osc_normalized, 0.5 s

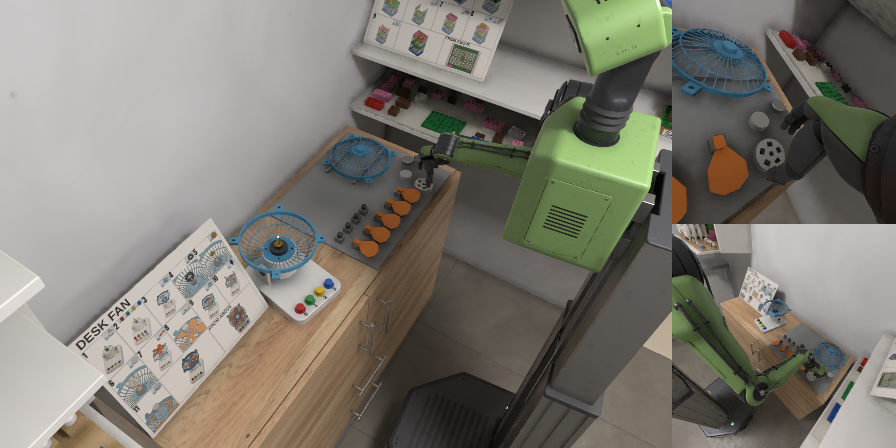R 419 -486 866, 0 0 -100, 52 -85 0, 67, tips 16 6 124, 23 88 125, 6 88 125, -10 40 66. Base. Camera 112 777 2041, 29 -60 -74, -89 -45 1

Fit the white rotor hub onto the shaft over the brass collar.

[0.002, -0.005, -0.183, 0.000, 0.002, 0.139, -0.38, 0.000, 0.000, 0.000, 0.000, 0.000, 0.000, 0.000, 0.000, 0.000, 0.000, 0.000, 0.000, 0.000, 0.000, 0.000]
